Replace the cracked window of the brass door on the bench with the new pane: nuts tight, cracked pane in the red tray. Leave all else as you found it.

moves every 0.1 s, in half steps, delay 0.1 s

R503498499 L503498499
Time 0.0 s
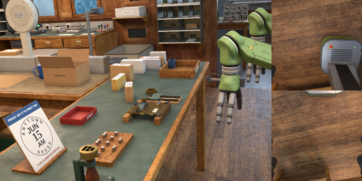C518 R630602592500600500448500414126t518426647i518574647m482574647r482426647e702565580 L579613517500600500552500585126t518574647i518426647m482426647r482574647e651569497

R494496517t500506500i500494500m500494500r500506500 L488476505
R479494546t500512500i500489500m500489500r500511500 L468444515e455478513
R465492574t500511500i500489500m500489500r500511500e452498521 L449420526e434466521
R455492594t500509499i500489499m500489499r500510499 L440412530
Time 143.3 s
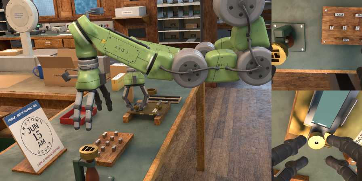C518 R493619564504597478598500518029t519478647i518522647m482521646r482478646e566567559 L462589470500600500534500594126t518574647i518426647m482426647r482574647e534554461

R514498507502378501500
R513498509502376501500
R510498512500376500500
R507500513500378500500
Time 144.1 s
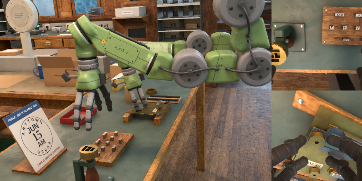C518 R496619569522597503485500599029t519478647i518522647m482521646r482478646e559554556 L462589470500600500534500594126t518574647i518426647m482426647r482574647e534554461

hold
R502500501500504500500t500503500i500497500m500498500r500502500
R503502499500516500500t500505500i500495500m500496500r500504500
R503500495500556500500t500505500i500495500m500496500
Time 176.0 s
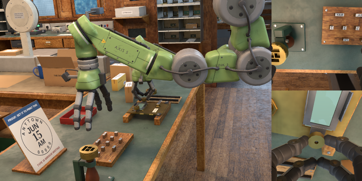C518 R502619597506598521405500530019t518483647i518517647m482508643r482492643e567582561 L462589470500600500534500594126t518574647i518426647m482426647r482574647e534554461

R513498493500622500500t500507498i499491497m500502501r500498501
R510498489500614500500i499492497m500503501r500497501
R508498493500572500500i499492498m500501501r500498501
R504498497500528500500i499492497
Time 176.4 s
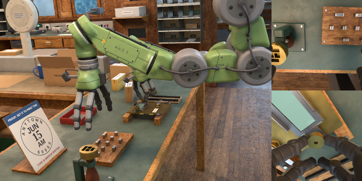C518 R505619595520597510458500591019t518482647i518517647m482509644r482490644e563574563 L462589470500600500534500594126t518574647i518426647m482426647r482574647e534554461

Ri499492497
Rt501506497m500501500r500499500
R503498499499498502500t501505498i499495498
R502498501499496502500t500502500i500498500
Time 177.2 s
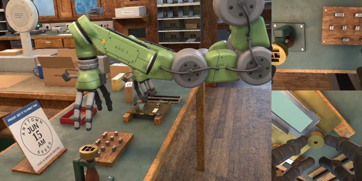C518 R504619596518598513440500580022t518480647i518519647m482511644r482489644e565576562 L462589470500600500534500594126t518574647i518426647m482426647r482574647e534554461

R490500506500378500500t500496500i500504500m500507501r500494501
R489498504500378500500t500498499m500508501r500493501
R488498501500380500500i500501500m500507502r500493502
R487500498500380500500t500501499m500505501
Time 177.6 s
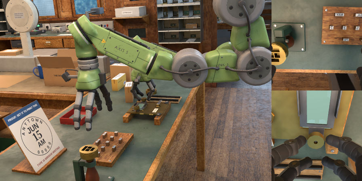C518 R502619597503598522401500514029t518477647i518522647m482516645r482484645e570579560 L462589470500600500534500594126t518574647i518426647m482426647r482574647e534554461

R488500496499380502500m500503501r500497501
R490498493499378502500
R494498490500378500500
R496500487500378500500m500501500
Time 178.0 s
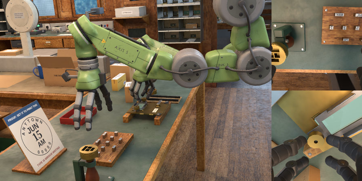C518 R498619596483598514434500425028t518478646i518522647m482521646r482479646e577580559 L462589470500600500534500594126t518574647i518426647m482426647r482574647e534554461

R498498486500378500500
R500500487500380500500
R503500486500378500500
R506498487499378502500
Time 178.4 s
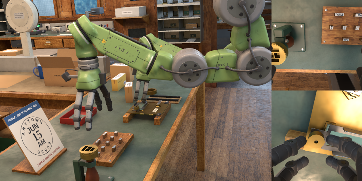C518 R497619593478598499505500400028t518478646i518522647m482522646r482479646e577578560 L462589470500600500534500594126t518574647i518426647m482426647r482574647e534554461

R511498487499378502500
R513498488500378500500
R513498491500378500500
R516498495500378500500
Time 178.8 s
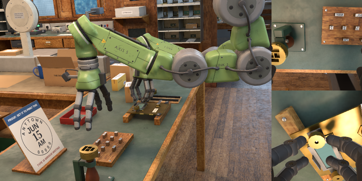C518 R499619590489597480587500450028t518478646i518522647m482522646r482479646e571570565 L462589470500600500534500594126t518574647i518426647m482426647r482574647e534554461

R516498499499376502500
R515498501499376502500
R514498503500378500500
R515498505502378501500
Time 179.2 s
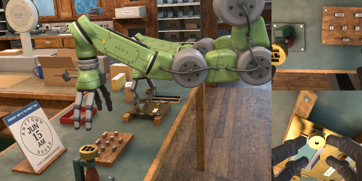C518 R502619590506597478597500526028t518478646i518522647m482522646r482479646e567563567 L462589470500600500534500594126t518574647i518426647m482426647r482574647e534554461

R513498509502378501500
R511498510500376500500
R508498511500386500500e492486489
R503498508500428500500
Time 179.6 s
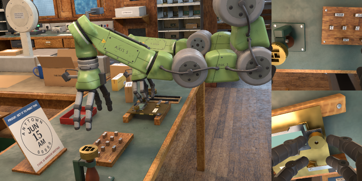C518 R505619592520597491541500591028t518478646i518522647m482522646r482479646e563555566 L462589470500600500534500594126t518574647i518426647m482426647r482574647e534554461

R501500503500474500500
hold
hold
R504498500499504502500t501502500i500496499m500498500r500502500
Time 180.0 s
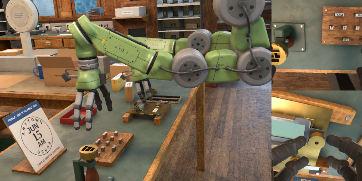C518 R505619593522597498510500600028t518478646i518522647m482522646r482479646e562554565 L462589470500600500534500594126t518574647i518426647m482426647r482574647e534554461

R505498498499514502500t501504500i500494499m500495500r500504500
R503498495500554500500t500504500
R499498488500596500500t500504500i500496500m500495500r500504500
R495500488500616500500t500503499i500495499m500495499r500505499
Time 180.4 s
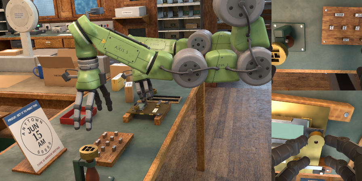C518 R505619592521598492536500593021t518481647i518518646m482518646r482482646e563557566 L462589470500600500534500594126t518574647i518426647m482426647r482574647e534554461

R492500489500622500500t500512495i500482493m500484493r500516493
R491500491500622500500t500520491i500472486m500474487r500526487
R489500495500622500500t500520491i500470484m500476487r500524487
R488498496500622500500t500521491i500469485m500483491r500517492
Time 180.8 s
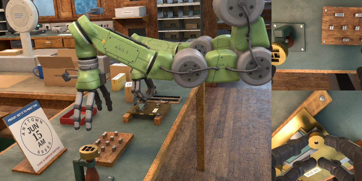C518 R503619590507598479595500532018t518483646i518516646m482505642r482494641e567566567 L462589470500600500534500594126t518574647i518426647m482426647r482574647e534554461

R487498500500622500500t500520491i500471486m500484492r500516492
R487498503499622502500t500519492i500472487m500485493r500515493
R490498506499622502500t500518492i500473487m500486493r500513493
R491498509500622500500t500516493i500475488m500488494r500512494
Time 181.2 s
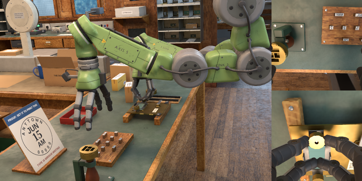C518 R499619590488597481585500447017t518483646i518516646m482505642r482495642e573576564 L462589470500600500534500594126t518574647i518426647m482426647r482574647e534554461

R493498510500622500500t500515494i500477490m500490495r500510495
R496498513500622500500t500514495i500478491m500491496r500509496
R497498514500622500500t500513495i499479491m500492496r500508497
R502498514500624500500m500492497r500507497
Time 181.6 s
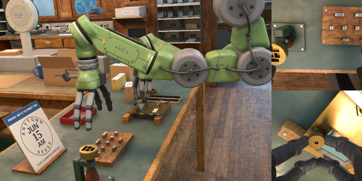C518 R497619593478597497513500401018t518483646i518517646m482506642r482494642e577582561 L462589470500600500534500594126t518574647i518426647m482426647r482574647e534554461

R504500513500624500500t500512495i499481492m500494497r500506497
R506500514500622500500t501511496i499482493m500495498r500505498
R510498512500622500500i499483493m500496498r500504498
R513498509500622500500t500510496i499484494
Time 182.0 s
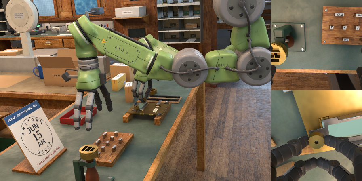C518 R498619596484598515431500428018t519483646i518517646m482506643r482494643e575584559 L462589470500600500534500594126t518574647i518426647m482426647r482574647e534554461

R514500507500622500500i499484494m500496498r500503498
R516500504500622500500t500509497m500497499r500503499
R517500502500622500500i499485495
R517500497500622500500t500510497i499484494
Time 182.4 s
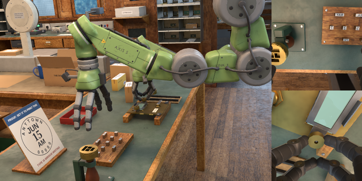C518 R501619597499598522400500497018t519483646i518517646m482506643r482494643e571583560 L462589470500600500534500594126t518574647i518426647m482426647r482574647e534554461

R514500494500622500500t500510496i499484494m500496498
R513500491500622500500i499485494m500497498
R512500490500614500500t500509497i499486495m500498499r500502499
R508498493500570500500
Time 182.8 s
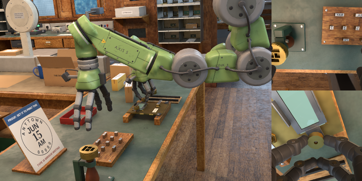C518 R504619596518597513444500583018t519482646i518516646m482506643r482494643e563576563 L462589470500600500534500594126t518574647i518426647m482426647r482574647e534554461

R504498497500526500500
hold
R504500500499500502500
hold
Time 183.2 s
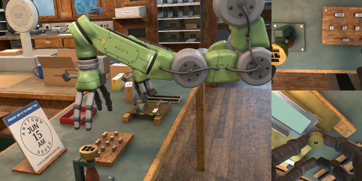C518 R505619595521597508463500593019t519482647i518516646m482507643r482493643e563574563 L462589470500600500534500594126t518574647i518426647m482426647r482574647e534554461

Ri499487495
Rt500507498i499490497m500499500r500501500
R504500500500496500500t500502499i500497499
R504498502500486500500t500499500i500501500m500501500r500499500
R502500505500448500500i500501500m500501500r500499500
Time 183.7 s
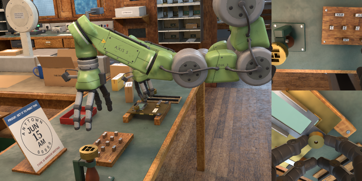C518 R505619595520598508460500592020t519482647i518517647m482507643r482493643e563575563 L462589470500600500534500594126t518574647i518426647m482426647r482574647e534554461

R496500509500406500500t500498500i500501500m500502500r500498500
R493498510500386500500t500497500i500502500m500503500r500497500
R490498506502382501500t500496500i500503500m500504500r500496500
R488498501502382501500i500503499
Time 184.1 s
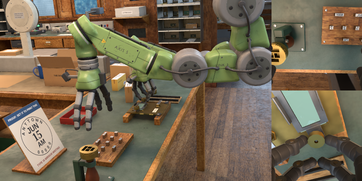C518 R503619597511598519412500548025t519479647i518520647m482510643r482491643e568578560 L462589470500600500534500594126t518574647i518426647m482426647r482574647e534554461

R488498501500382500500t500499500m500504501r500496501
R489498499500382500500t500501500i500501500m500507502r500493502
R488500496500382500500m500508503r500492503
R490500493500382500500m500507502r500493502
